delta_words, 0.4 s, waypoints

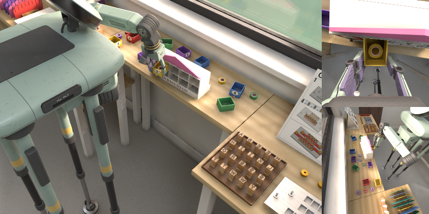R 5 858 1081, 16 96 21, 81 -1 -58, 49. Base. Camera 1862, 1 71 70, 100 -2 0

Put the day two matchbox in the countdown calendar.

R right 9 up 7 away 19 tipnear 4 cw 5 tipleft 3 close 3 B500500500
